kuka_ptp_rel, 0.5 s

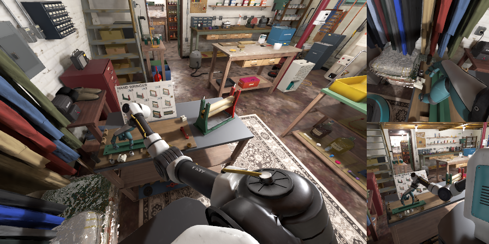R joints 47 -8 62 40 -97 -35, 556 -9 103, -37 27 -89, 53 85 4, 57, tips 15 10 125, 24 83 126, 7 83 125, -10 40 66, -21 39 59. Torso joints 346. Base. Head -35 43. Camera 74 -57 674, 57 -41 -71, -57 -82 1

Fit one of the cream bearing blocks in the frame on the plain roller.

PTP_REL {A1 -0.13, A2 -2.36, A3 -2.84, A4 -1.45, A5 1.56, A6 2.80}
GRIP(57.7)
